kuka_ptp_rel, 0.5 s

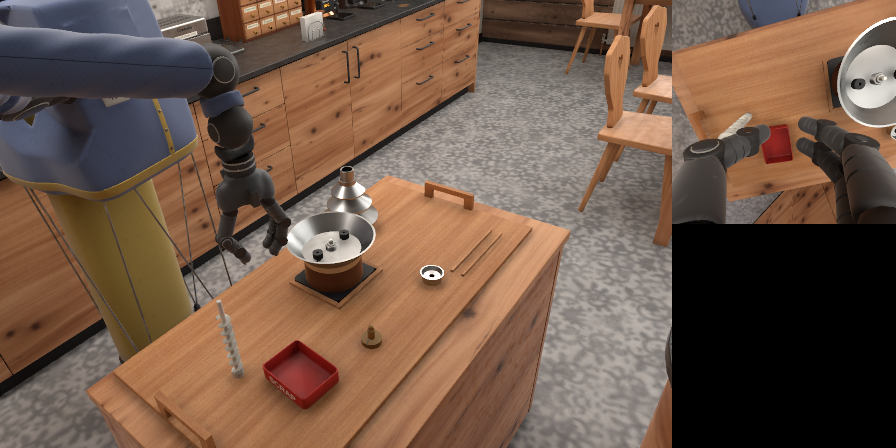R joints 118 40 -119 117 -71 14 101, 684 -206 258, 1 1 -100, 44 90 1, 35, tips 0 -30 176, 15 28 178, -15 28 178. Torso joints 717. Base. Camera 1296 -821 863, -47 69 -55, 85 51 -8

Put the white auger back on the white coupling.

PTP_REL {A1 3.00, A2 9.33, A3 -3.77, A4 -0.40, A5 -2.36, A6 -0.34, A7 -10.39}
GRIP(34.5)
